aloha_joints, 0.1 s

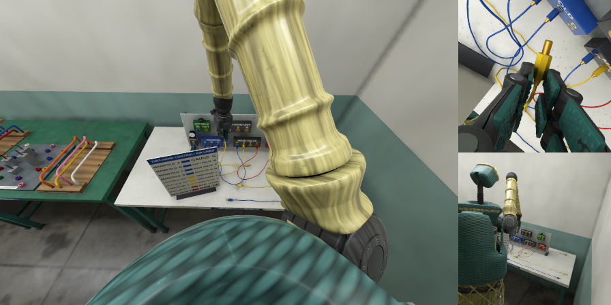R joints 139 0 -16 118 33 -21 -38, 646 -361 291, 8 -1 -100, -9 -100 0, 14. Torso joints 828. Base. Head -34 49. Camera 114 -45 873, 54 -36 -76, -56 -83 0
[2.427, 0.006, -0.287, 2.062, 0.572, -0.360, -0.662, 0.12, 0.828, 0.000, 0.000, 0.000, -0.591, 0.863]

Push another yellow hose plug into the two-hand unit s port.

[2.441, 0.030, -0.330, 2.106, 0.617, -0.336, -0.603, 0.00, 0.828, 0.000, 0.000, 0.000, -0.589, 0.863]
